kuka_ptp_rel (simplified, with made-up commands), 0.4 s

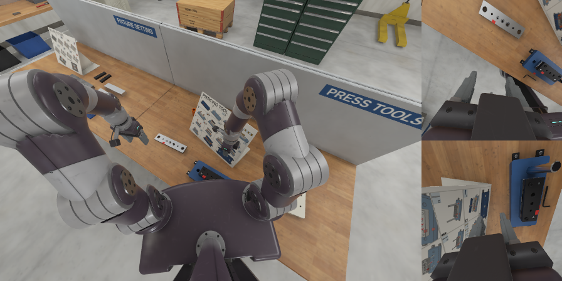R joints -13 11 42 113 1 15 134, 335 -125 179, 0 1 -100, -84 54 0, 36. L joints 20 5 19 115 0 41 -34, 359 295 315, 1 0 -100, -25 -97 0, 66. Torso joints 856. Base. Camera 8 -5 866, 50 -4 -86, -9 -100 0

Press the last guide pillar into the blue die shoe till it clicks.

R: PTP_REL {A1 23.43, A2 -2.59, A3 1.39, A4 5.58, A5 -1.81, A6 -4.48, A7 -24.24}
L: PTP_REL {A1 -0.04, A2 -0.01, A3 0.00, A4 0.00, A5 -0.02, A6 0.01, A7 0.05}
